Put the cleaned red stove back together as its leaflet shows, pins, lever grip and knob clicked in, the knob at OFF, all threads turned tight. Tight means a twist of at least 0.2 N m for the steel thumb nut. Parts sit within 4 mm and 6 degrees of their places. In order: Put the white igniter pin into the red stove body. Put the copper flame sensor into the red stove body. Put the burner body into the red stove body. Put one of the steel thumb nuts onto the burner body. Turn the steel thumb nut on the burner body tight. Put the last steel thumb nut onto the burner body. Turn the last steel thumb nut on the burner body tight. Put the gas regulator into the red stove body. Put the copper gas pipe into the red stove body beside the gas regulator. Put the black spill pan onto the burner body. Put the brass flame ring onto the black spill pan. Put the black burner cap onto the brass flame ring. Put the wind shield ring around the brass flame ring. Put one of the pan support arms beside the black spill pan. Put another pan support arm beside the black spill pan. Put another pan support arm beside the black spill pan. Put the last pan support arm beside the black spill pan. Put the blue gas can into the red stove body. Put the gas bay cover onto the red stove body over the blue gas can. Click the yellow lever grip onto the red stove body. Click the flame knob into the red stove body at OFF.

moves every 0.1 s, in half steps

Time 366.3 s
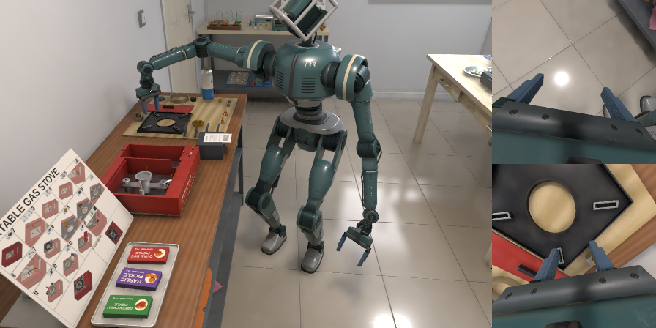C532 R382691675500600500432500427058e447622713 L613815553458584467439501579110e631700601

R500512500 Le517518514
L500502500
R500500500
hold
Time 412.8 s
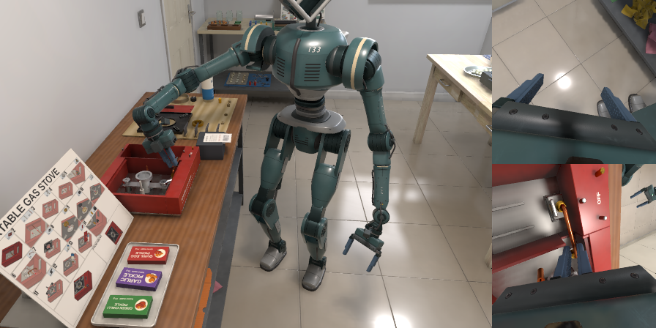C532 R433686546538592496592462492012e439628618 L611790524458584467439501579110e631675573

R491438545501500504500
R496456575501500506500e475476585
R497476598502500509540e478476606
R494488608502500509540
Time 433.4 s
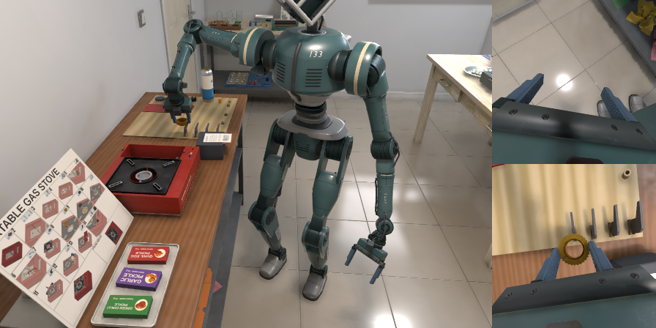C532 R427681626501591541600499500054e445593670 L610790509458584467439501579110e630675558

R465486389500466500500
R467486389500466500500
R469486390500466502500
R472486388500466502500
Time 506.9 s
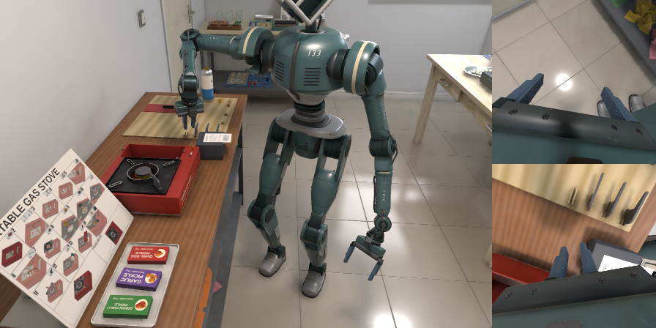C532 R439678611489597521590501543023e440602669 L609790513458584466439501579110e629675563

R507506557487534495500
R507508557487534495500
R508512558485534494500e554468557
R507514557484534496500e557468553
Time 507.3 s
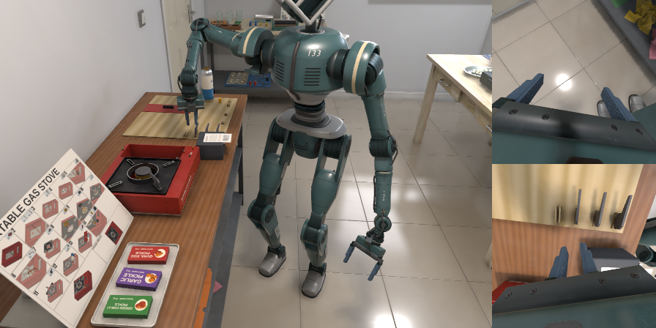C532 R441680623497599512598500519023e451594682 L609790513458584467439501579110e629675563

R505516555484534498500e556468547
R505518557486534499500
R504518552486534499500
R503516548488530499500
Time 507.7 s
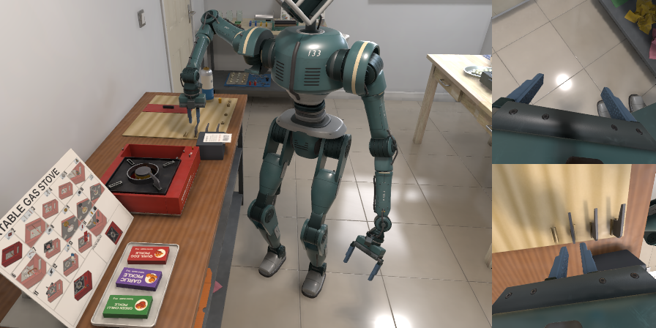C532 R441684634500600502600500494023e462587690 L609790513458584467439501579110e629675563

R501510531492518500500
hold
hold
hold
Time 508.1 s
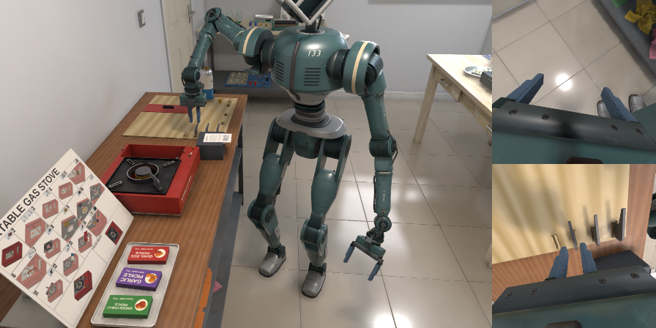C532 R441685637500600500599500489023e466585693 L609790513458584467439501579110e629675563

hold
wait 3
R502528500
R502554499500502500500
R500558498
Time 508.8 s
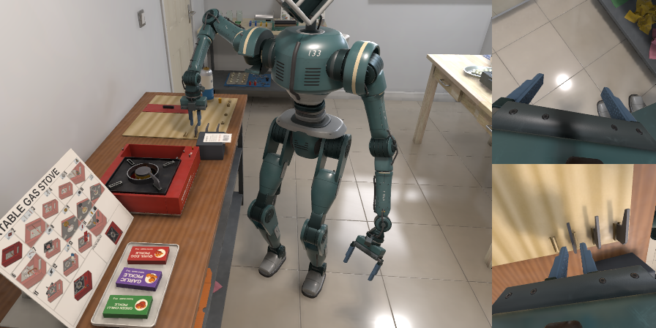C532 R442690636500600500599500489023e462587691 L609790513458584467439501579110e629675563

R500542500
R500522502
R500508500
hold
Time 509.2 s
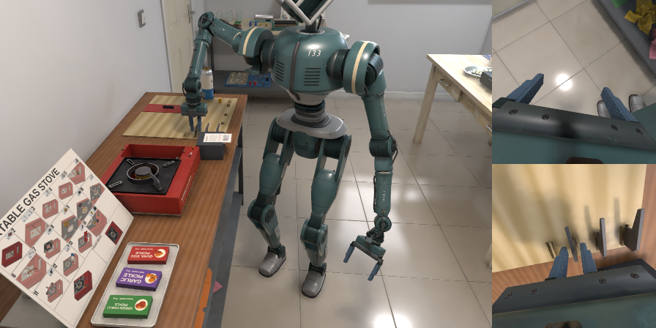C532 R442696636500600500599500489023e459589688 L609790513458584467439501579110e629675563

R500500500500500500477
hold
hold
hold
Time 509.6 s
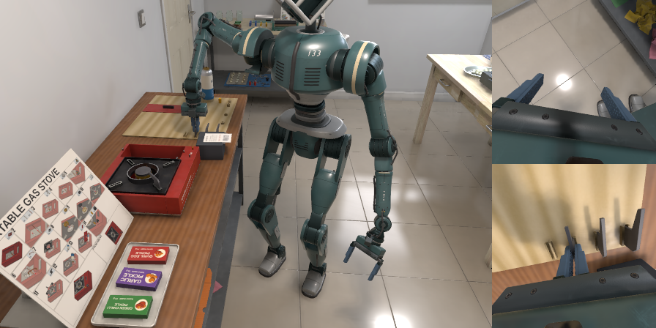C532 R442696636500600500599500489005e459589688 L609790513458584467439501579110e629675563

hold
hold
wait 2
R500488500
R500474498500498500500e518496513
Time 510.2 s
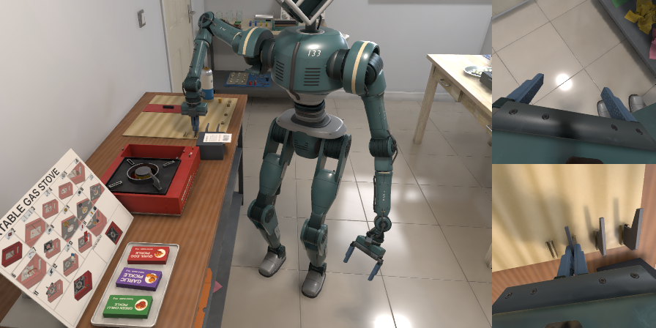C532 R442695636500600500599500489004e459589689 L609790513458584467439501579110e629675563

R498458483500486500500
R495448464500474500500
R493442451500466500500
R494444447500462500500
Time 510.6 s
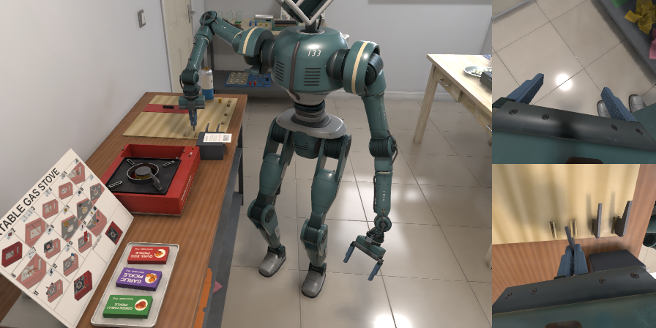C532 R441685630500600500600500505004e461588690 L609790513458584467439501579110e629675563

R493450445500460500500
R493456445500460500500
R493468445500462500500
R492480447500462500500
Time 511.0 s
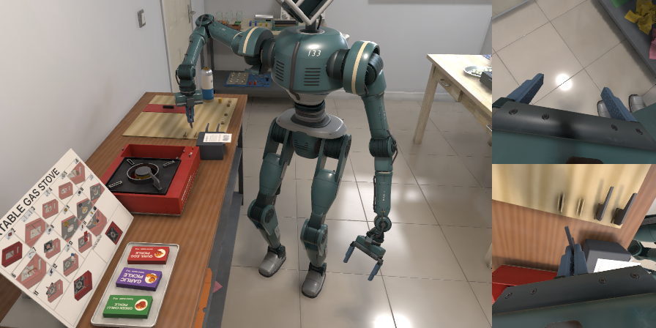C532 R439675617500600500593500536004e456591686 L609790513458584467439501579110e629675563

R491490446500462500500
R491494444500460500500
R493494445500460500500
R493494445500462500500
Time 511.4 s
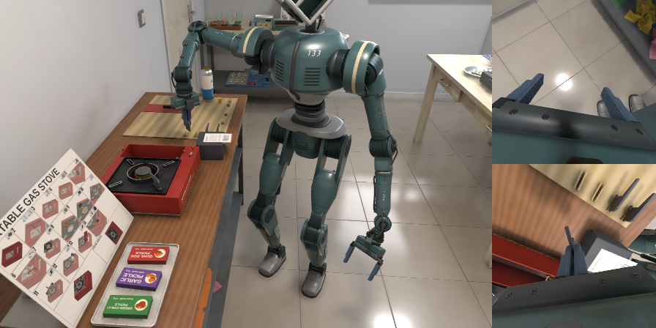C532 R438674606500600500579500561004e447596678 L609790513458584467439501579110e629675563

R492494447500462500500
R491494446500460500500
R491494446500460500500
R493494445500462500500
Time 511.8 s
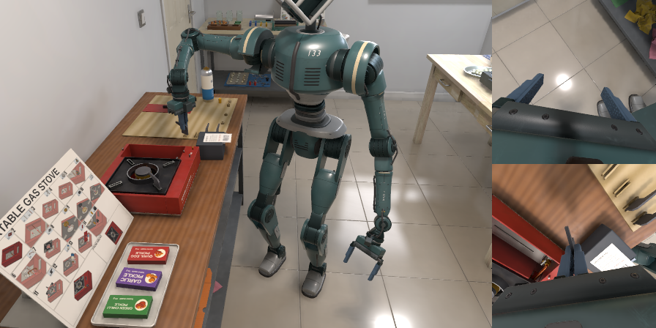C532 R436673594501600500558499581004e441601669 L609790513458584467439501579110e629675563

R493494445500462502500
R492494447500460502500
R492494447500460500500
R493494445500462500500
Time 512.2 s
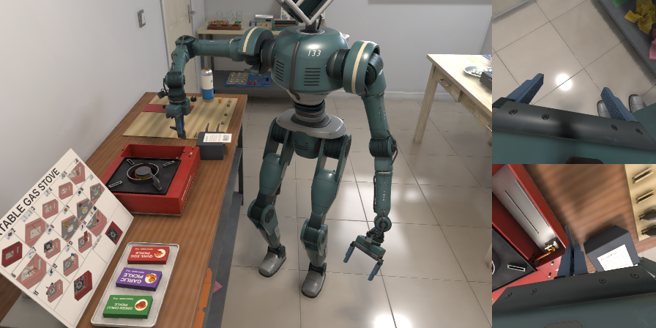C532 R435671583500600500533500595004e436607659 L609790513458584467439501579110e629675563

R493494445500462500500e481514450
R492494447500460500500e483506451
R492494447500460500500e486508449
R493496445500462500500
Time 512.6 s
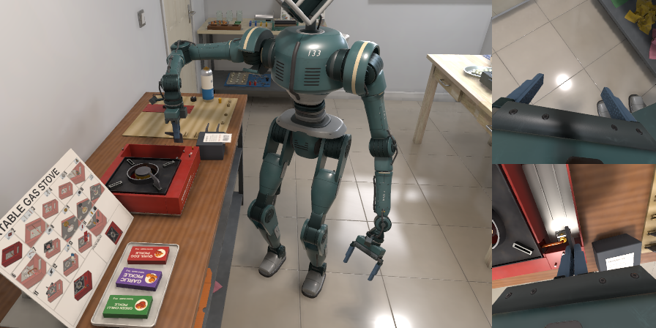C532 R433670573500600500508500600004e432609648 L609790513458584466439501579110e629675563

R493496445500462500500
R493498445498462500500
R492500447498460500500
R492500447500460502500
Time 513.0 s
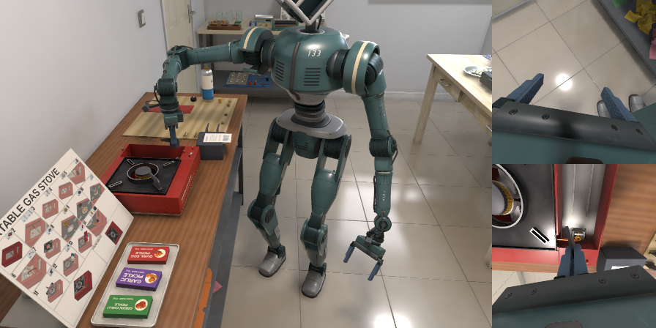C532 R432670561501600500479500598004e430612637 L609790513458584467439501579110e629675563

R491500446500460502500
R491500444500462500500
R492500447500462500500
R492502447500462500500
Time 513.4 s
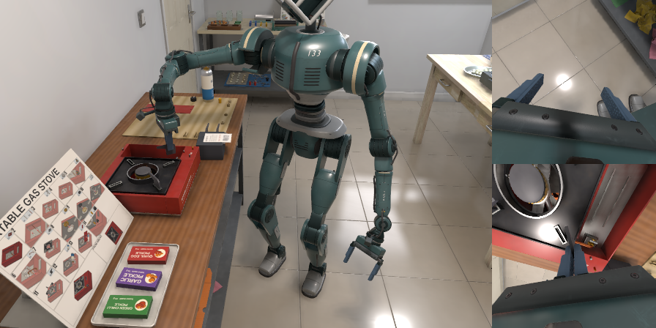C532 R430670548500600500449500586004e430614625 L609790513458584467439501579110e629675563

R493512453500464502500
R495518460500470502500
R497514477500482500500
hold
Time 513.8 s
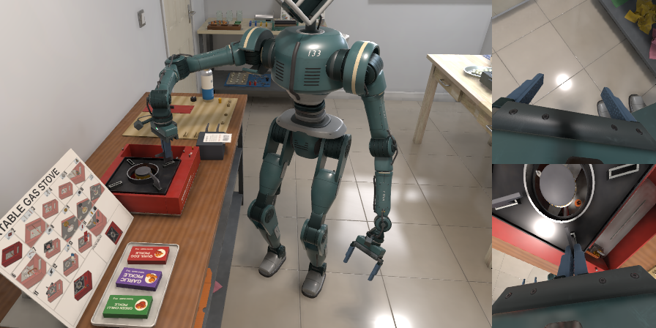C532 R429673541500600500435500576004e431615617 L609790513458584467439501579110e629675563

hold
hold
hold
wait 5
R498504500509502490500
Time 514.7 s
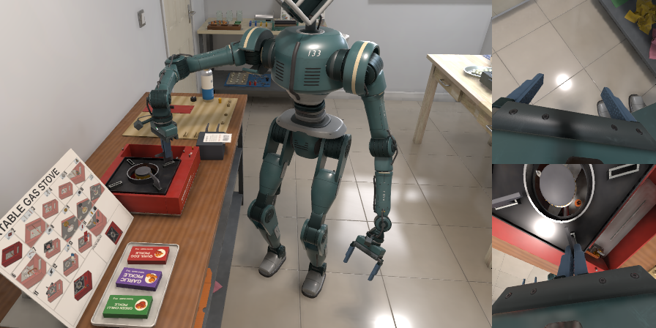C532 R429673541500600500435500576004e431615617 L609790513458584467439501579110e629675563

R496506499515502479500
R497506497
R499506498503500495500
R502506500
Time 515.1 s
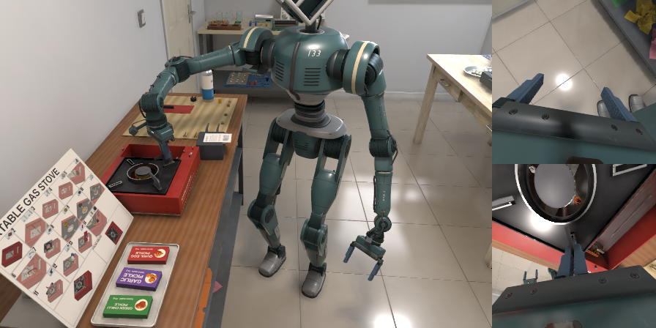C532 R428674541510599507436501576004e432616612 L609790513458584467439501579110e629675563

hold
R500504498
R499502496
R499502496498500501500
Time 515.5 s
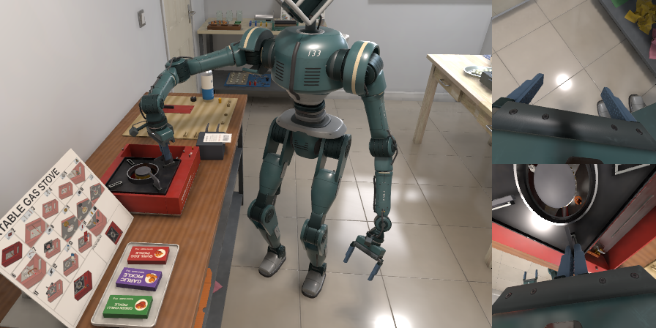C532 R429675541510599507436501576004e432617612 L609790513458584467439501579110e629675563

R499500498497500505500
R501502502491500510500
R503504505488500514500
R503512503489500510500
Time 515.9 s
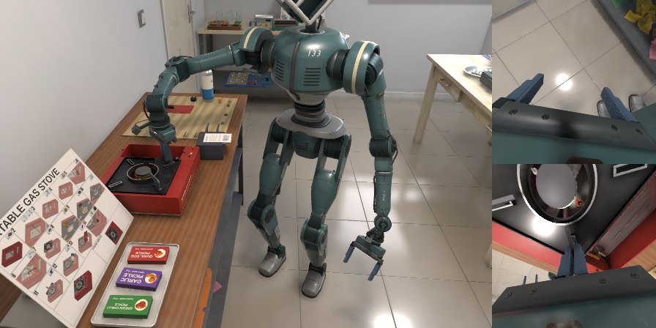C532 R429676541505600503436501576004e432617615 L609790513458584467439501579110e629675563

R501518502495500505500
R500514500e500498502
hold
R500502500
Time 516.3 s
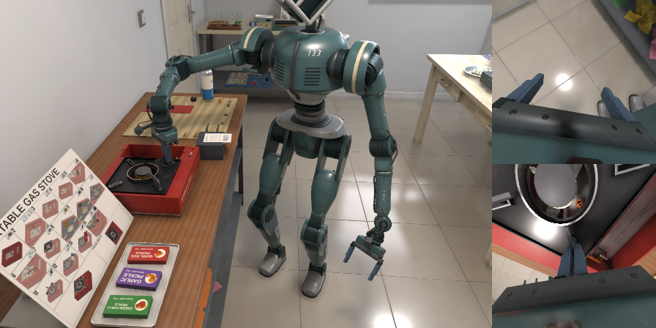C532 R429678541501600499436501576004e432616617 L609790513458584466439501579110e629675563

hold
R500504500500500500517
hold
R500502500
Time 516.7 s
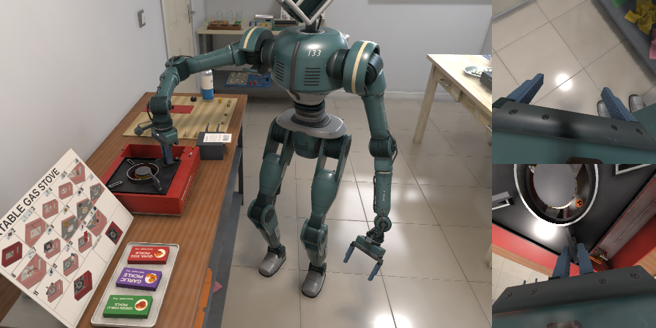C532 R429679541501600499436501577020e432617617 L609790513458584466439501579110e629675563

hold
hold
hold
R500470500
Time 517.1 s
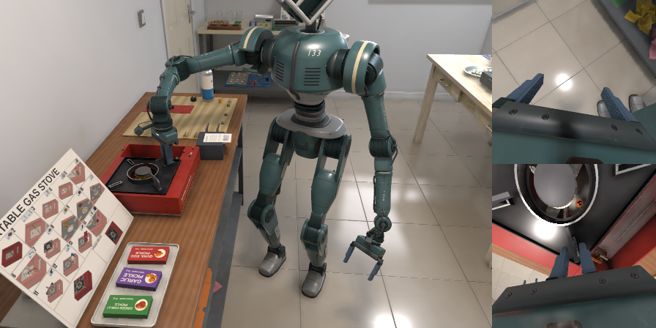C532 R429678541501600499436501576021e432617617 L609790513458584467439501579110e629675563

R497446503500502500500
R491446518500512502500
R483468537499526504500
R479484552497534505500
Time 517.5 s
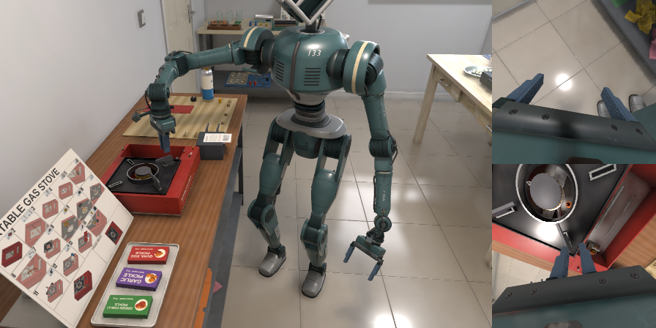C532 R426668546499600498445501584021e430613621 L609790513458584467439501579110e629675563

R481496561497538505503
R486502565497538505500
R490506567498538508500
R497508571498538508500
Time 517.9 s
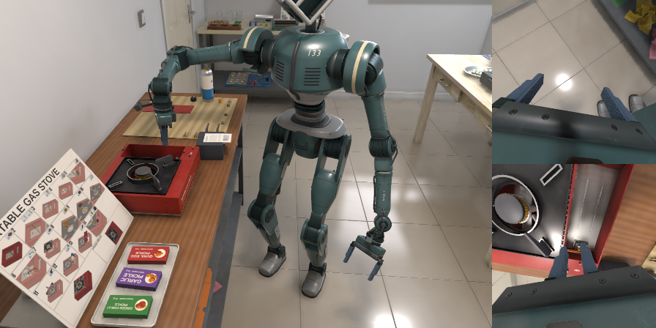C532 R424669560493600497471500596024e430612635 L609790513458584466439501579110e629675563

R504508575499540506500
R508508576499540506500
R511510575501538506500
R512510567501538506500
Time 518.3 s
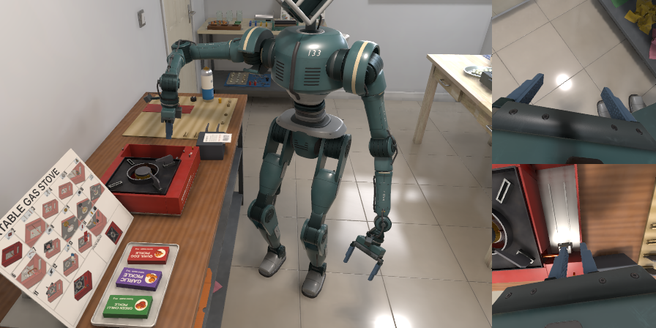C532 R425671576488599499499501600024e433609650 L609790513458584466439501579110e629675563

R513510555501538506500
R513508547501538506500
R512508542502538507500
R512508542502540507500
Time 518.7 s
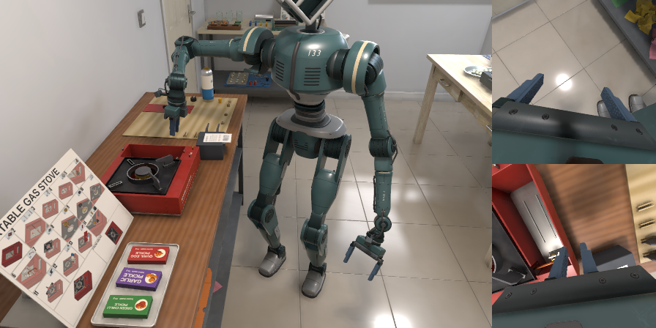C532 R428673586483598504527501596024e435607658 L609790513458584466439501579110e629675563

R513510540503540505500
R514510543503538505500
R516510543505538505500
R518508546505538505500
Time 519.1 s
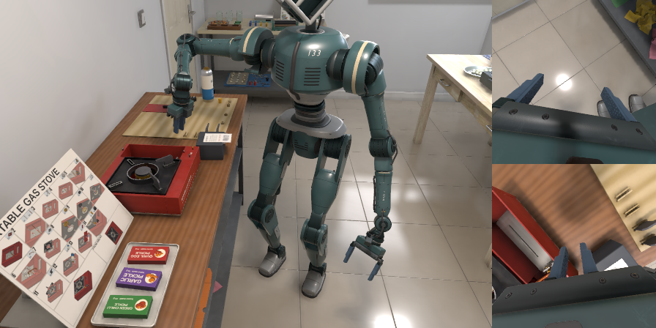C532 R431675595481598511553500585024e437606662 L609790513458584466439501579110e629675563

R520508546505540505500
R520508546505540505500
R522508545505538505500
R522508546505538505500
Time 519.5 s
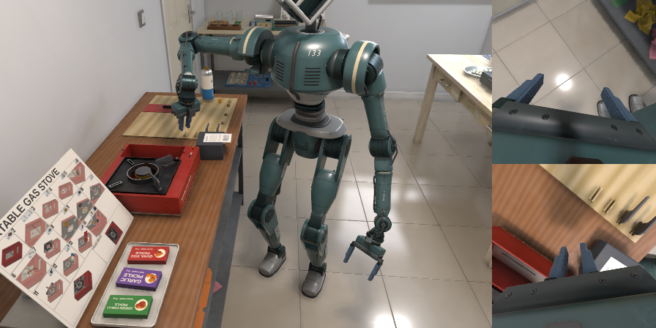C532 R435676604482596520575500567024e439604666 L609790513458584467439501579110e629675563

R523508549505538505500
R525508549505538503500
R527508548506540501500
R529508548506540501500
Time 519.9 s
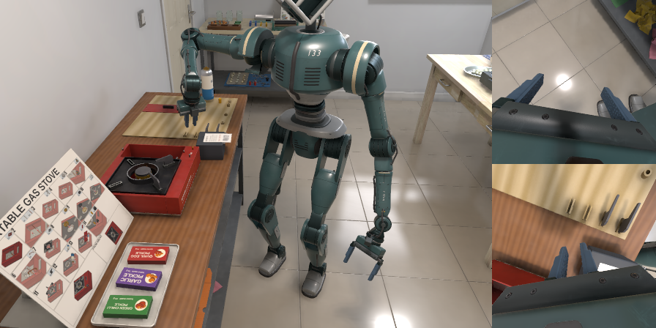C532 R441678615487595528590500543024e441601670 L609790513458584467439501579110e629675563

R529508550508538502500
R531510551508538502500
R531512551506538501500e515492522
R533514551506540501500
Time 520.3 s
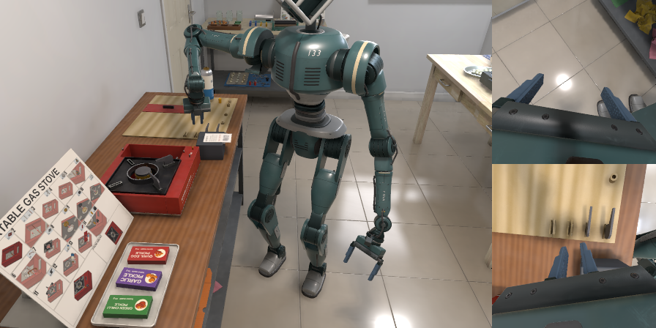C532 R447680626494593536599500516024e444599674 L609790513458584467439501579110e629675563

R535516550506540501500
R535518550506538499500
R532516545506532499500
R520510528504520499500
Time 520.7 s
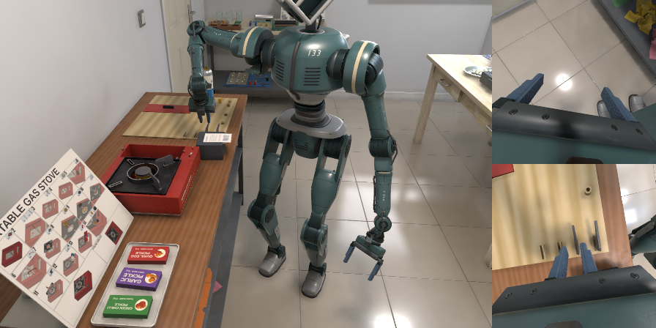C532 R453683635503592540600500492024e447596678 L609790513458584466439501579110e629675563

hold
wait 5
R498500500
hold
hold
